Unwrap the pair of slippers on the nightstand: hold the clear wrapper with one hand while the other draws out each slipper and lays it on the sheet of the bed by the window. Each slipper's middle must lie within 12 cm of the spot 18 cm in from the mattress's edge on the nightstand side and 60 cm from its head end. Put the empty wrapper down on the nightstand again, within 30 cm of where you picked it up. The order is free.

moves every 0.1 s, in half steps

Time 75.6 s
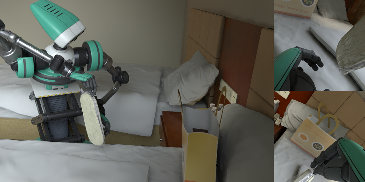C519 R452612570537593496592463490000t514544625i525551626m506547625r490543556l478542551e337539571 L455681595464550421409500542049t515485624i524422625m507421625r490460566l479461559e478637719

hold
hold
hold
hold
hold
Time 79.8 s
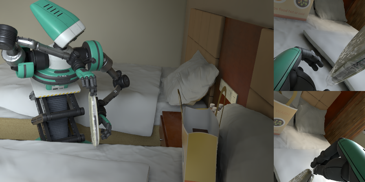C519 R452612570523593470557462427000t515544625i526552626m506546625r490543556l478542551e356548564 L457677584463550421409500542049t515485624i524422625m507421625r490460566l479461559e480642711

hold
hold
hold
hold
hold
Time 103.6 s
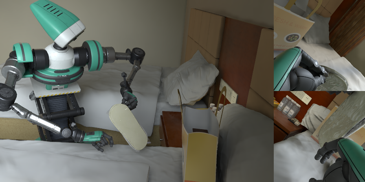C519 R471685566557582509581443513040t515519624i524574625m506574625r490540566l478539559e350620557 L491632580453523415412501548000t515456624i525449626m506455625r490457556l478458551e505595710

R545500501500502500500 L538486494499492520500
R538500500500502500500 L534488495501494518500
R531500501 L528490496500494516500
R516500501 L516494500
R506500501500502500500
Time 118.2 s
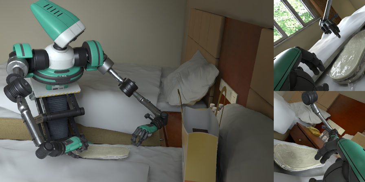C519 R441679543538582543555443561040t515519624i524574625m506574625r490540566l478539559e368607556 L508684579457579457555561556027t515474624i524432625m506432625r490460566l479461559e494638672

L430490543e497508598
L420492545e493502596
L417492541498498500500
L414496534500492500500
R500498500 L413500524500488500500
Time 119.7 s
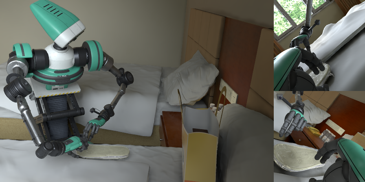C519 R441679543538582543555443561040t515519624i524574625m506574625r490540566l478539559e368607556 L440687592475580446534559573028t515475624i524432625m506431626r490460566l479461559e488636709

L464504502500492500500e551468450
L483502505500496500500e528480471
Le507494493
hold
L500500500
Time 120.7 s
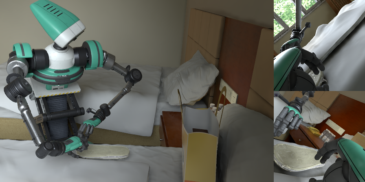C519 R441679543538582543555443561040t515519624i524574625m506574625r490540566l478539559e368607556 L436688591478584451546553571028t515475624i524432625m506431626r490460566l479461559e500627695

L500500490505528481500
L498500490507530481500
L500498488507530481500
L502498488507528481500
L500500490507528481500
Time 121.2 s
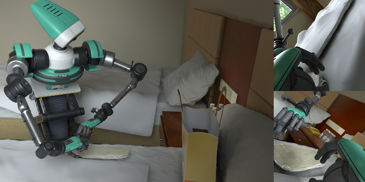C519 R441679543538582543555443561040t515519624i524574625m506574625r490540566l478539559e368607556 L436689588482590461570540559028t515475624i524432625m506431626r490460566l479461559e509612676

L500498490507528481500
L500498490507528483500
L500500490507526483500
L501500492506522485500
L501498494504514489500
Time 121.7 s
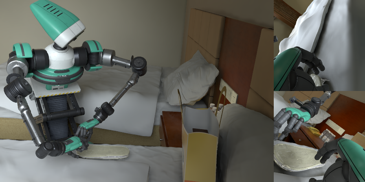C519 R441679543538582543555443561040t515519624i524574625m506574625r490540566l478539559e368607556 L436689586487594470586526544028t515475624i524432625m506431626r490460566l479461559e509599659

L500498498501508496500
hold
L500500500500500500500
hold
hold
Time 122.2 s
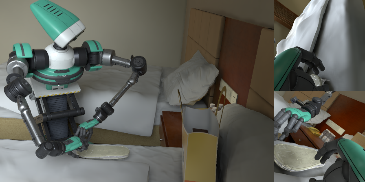C519 R441679543538582543555443561040t515519624i524574625m506574625r490540566l478539559e368607556 L437689586488595471588524542028t515475624i524432625m506431626r490460566l479461559e508597657

hold
hold
L498498500
hold
L498498500
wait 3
L497504494
L496510488
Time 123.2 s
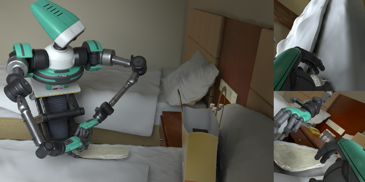C519 R441679543538582543555443561040t515519624i524574625m506574625r490540566l478539559e368607556 L436689586488595471588524542028t515475624i524432625m506431626r490460566l479461559e508597656

L496516486
L494518489
L496516490
L499514494
L500508498
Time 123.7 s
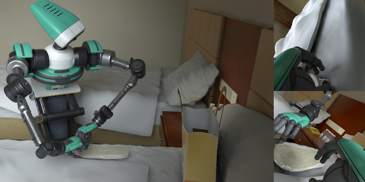C519 R441679543538582543555443561040t515519624i524574625m506574625r490540566l478539559e368607556 L435693583488595471588524542028t515474624i524432625m506431626r490460566l479461559e507602654

hold
Lt500501500
hold
Lt500498500i500503500m500503500
L498504500t500496500i500505500m500505500
Li500505500m500505500
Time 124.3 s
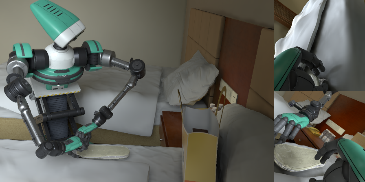C519 R441679543538582543555443561040t515519624i524574625m506574625r490540566l478539559e368607556 L435694583488595471588523542022t514472624i524435625m506435626r490460566l479461559e507602654

L500506498t501497501i500505500m500506500
Lt501497501i500505500m500506500
L500506498t501497500i500505500m500506499
L498508498t501496500i500505500m500506499
L498508498t501495500i500505500m500506500
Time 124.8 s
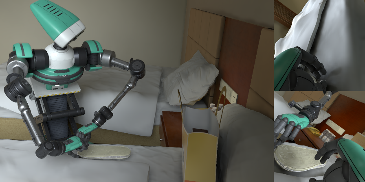C519 R441679543538582542555443561040t515519624i524574625m506574625r490540566l478539559e368607556 L435694582489595471588523542008t514466624i524443626m506443625r490460566l479461559e507602654

L498508498i500506500
Lt501496500i500506500m500505500
Lt501497500i500506499m500506499
Lt501497501i500506499m500506500
Lt501497501m500506500
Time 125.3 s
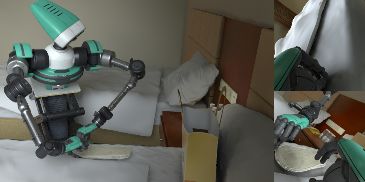C519 R441679543538582542555443561040t515519624i524574625m506574625r490540566l478539559e368607556 L435694582488595471588524541000t514461625i524451625m506449627r490460566l479461559e506602653

Lt501495500m500505499
Lt502491497i498503499m500507496
Lt503476490i496510496m498514492r500500498l500500498
Lt505463481i494516492m497521487r500500497
Lt506460477i494517491m495523485r500500497l501500497
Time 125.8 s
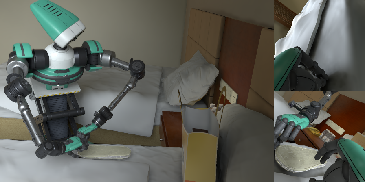C519 R441679543538582543555443561040t515519624i524574625m506574625r490540566l478539559e368607556 L435694582488595471588524542000t514460625i523456624m508449627r490460564l478461557e507602654

L501500504i494515492r500500497
L503494506r500500497l501499498
L504488514500504500500r500500497l501499498
L508488523500508500500t506467483i496510494m497520488r500500497l500500498
L513492532500512500500t504475489i497507497m498516491l500500498
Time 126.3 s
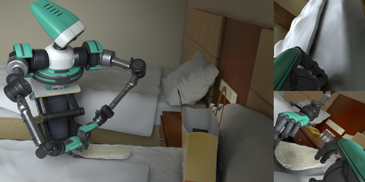C519 R441679543538582543555443561040t515519624i524574625m506574625r490540566l478539559e368607556 L436693586487595471589523538000t513459624i523456623m507449627r490460560l479460554e508601656

L516498538500512500500t503480492i498505498m498514493r500499497l500500498
L516498540500514500500l500499498
L514498540500514500500
L514500536500512500500t503479492r499499498l500499499
L511500531500510500500l500499499
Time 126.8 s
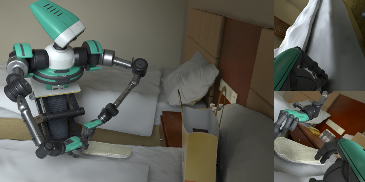C519 R441679543538582543555443561040t515519624i524574625m506574625r490540566l478539559e368607556 L440692596484595473593524528000t514460625i523455624m508449627r490458556l478459551e510603667

L507500517500508500500r500499499
Lr500498499
hold
hold
hold
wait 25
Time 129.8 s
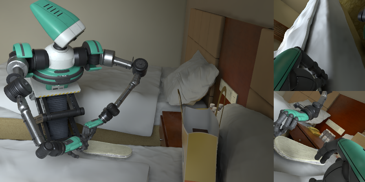C519 R441679543538582543555443561040t515519624i524574625m506574625r490540566l478539559e368607556 L441692597484595473594523525000t514460625i523455624m508449627r490457555l478458551e510603669

R504504514t500504500i500497500m500497500
R508508527i500499500m500498500
R510510539t501515497i499493499m500493498r500500498l500501499
R513512543t500501500i500499500m500499500r499500500l501500500
R513514543t501511497i499494499m500494498r500500499l501500499
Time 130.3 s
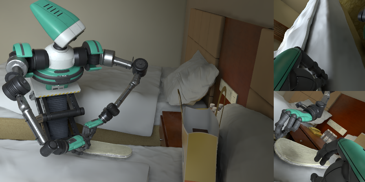C519 R444681552538582543555443561026t515528624i524569625m506569625r490540565l479539559e366605555 L441692597484595473594523525000t514460625i523455624m508449627r490457555l478458551e510603669

R514516540t500495501i500500501m500500501r500500501l500500501
R514518536
R515520530l500500501
R514522526
R516522524m500501500
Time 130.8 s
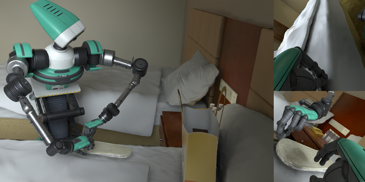C519 R448687560538582543554443561029t515524624i523569626m506569625r490540566l479539560e368606556 L441692597484595473594523525000t514460625i523455624m508449627r490457555l478458551e510603669

R514522522
R511518517
R505512509
hold
R500500500t499499501
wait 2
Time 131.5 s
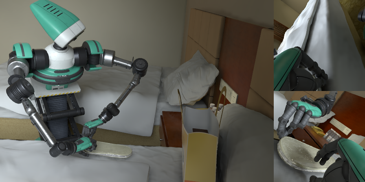C519 R450690563538582542555443561030t515524625i523569626m506570625r490540566l479539560e370609557 L441692597484595473594523525000t514460625i523455624m508449627r490457555l478458551e510603669

R503504508
R509508517
R510508523t500500499
R508504523
R505498521
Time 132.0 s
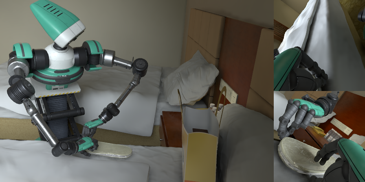C519 R451692567538582543555443561030t515524624i523569626m506570625r490540566l479539560e370610558 L441693597484595473594523525000t514460625i523455624m508449627r490457555l478458551e510603669

R505496517
R502494516
R502494514
R502494510
Rt501501500 L500498500
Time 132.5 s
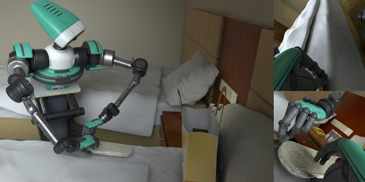C519 R452690570538582542555443561031t514523624i523569626m506570625r490540566l479539560e370608557 L441692597483595473594524525000t514460625i523455624m508449627r490457555l478458551e510603669

hold
Rt502502501
hold
R501498506
R504498510t502502500
R504494512t502502499
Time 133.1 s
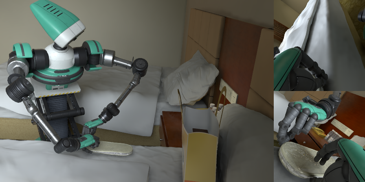C519 R452690571538582542555443561030t514524625i523569626m506570625r490540566l479539560e370607557 L441692597484595473594523525000t514460625i523455624m508449627r490457555l478458551e510603669

R504490512t502502499
R502486510t502502499
R501486508
R501486508
R501486506
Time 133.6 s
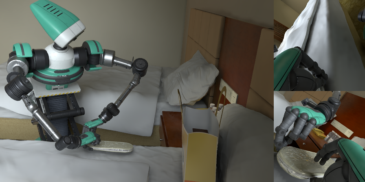C519 R453687573538582542554443561030t515524624i523569626m506570625r490540566l479539560e369604556 L441692597484595473594524525000t514460625i523455624m508449627r490457555l478458551e510603669

R501486504
R501488504 Lt503475489i497508496m496515491
Rt503502500 Lt503477491i497507497m496515492
Lm496514492
Rt503501500 Lt504473489i496507497m496516491
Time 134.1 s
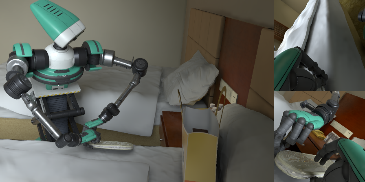C519 R453685574538582542555443561029t515525624i523569626m506570625r490540566l479539560e368603555 L441692597484595473594524525000t514460625i523455624m509449627r490457555l478458551e510603669

Lt504470486i496510495m495518490
Lt505466483i496513493m495519488
Lt506463480i496515492m496522486
Lt506462479
R498500498t502496500i500504499m500504500 Lt507460477m496523485
R495504491t502489500i500510499m500509500 Li494514492
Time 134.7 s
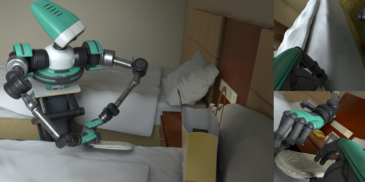C519 R453685574538582543554443561031t515524624i523570625m506570625r490540566l479539560e368603555 L441692597484595473594523525000t513459625i523456623m507449627r490457555l478458551e510603669

R491508481t502482500i500515500m500514500 Lt507461478
R490512475t501477499i500517500m500516500 Lt505468485i496510495m497519489
R489512471t500476498i500517500m500517500 L498500498500498500500t504476490i497506497m498516492r500499499l500499499
R487508470t499484499i500517500m500517500 L494500489500496500500t504480492i498505498m498514493r500500499
R485502468t498489499i500515499m500517500 L490500477500492500500
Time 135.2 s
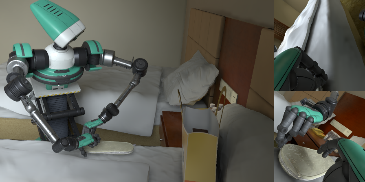C519 R451687568538582543554443561086t517495624i524596625m506595626r490540566l479539560e368606556 L440692596484595473593523527000t513459625i523455624m506449628r490456555l478457550e510603668

R482496464t499493500i500509499 L489500469500490500500r500500501l500501501
R482490464497504505500t498491498i500504499e491480493 L489502467500490500500
R481478469491512509500t499492498e479450483 L489502469500490500500t503480492
R482466475486518514500t498494498i500501500e466426479 L490500475500492500500
R480458477483520519500t498494498 L494498487l501500500
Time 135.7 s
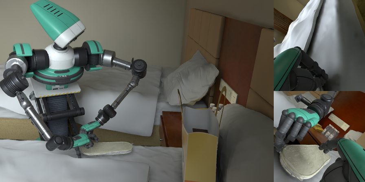C519 R446684560536586536562449560096t516488623i524606624m506606626r490540566l479539560e364597553 L438693588486595472591523535000t514458625i524456624m506449628r490456556l478458551e509603661

R482458478483522519500
R483462482485520519500
R486470486488516514500
R491482491493508507500t501498499
hold
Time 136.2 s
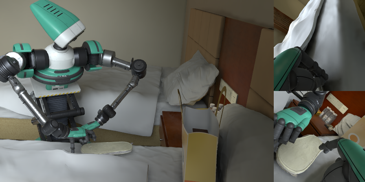C519 R443676555528594520576465554096t514485622i524606624m506606626r490540566l479539560e358581552 L438693587486595472591523535000t514458625i524455624m506449628r490456556l478458551e509603660

Rt501500500
R500500500500500500500
Rt501501500
Lt503484493i497504498m500511493r500501501l500500501
R500498500t500501500 Lt502496497i500495501m501501496r500502504
Lt501510500i500483502m500488499r500503507l500501504
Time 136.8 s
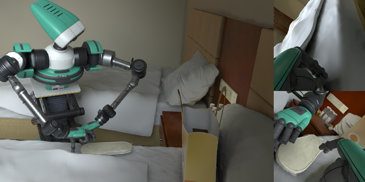C519 R443676555528594520577466554096t516487622i524606624m506606626r490540566l479539560e358581552 L438693587486595472591523535000t515458623i524451625m507446627r490458558l478458552e509603660

Lt500516500i501482501m499485498r500502508l501502505
Lt500516501i501484501m499487499
Li500492499m500494499r500500502l500500502
Lt500503501i499497500m500499500r500500502l500500502
Lr500500501
Lt500499500
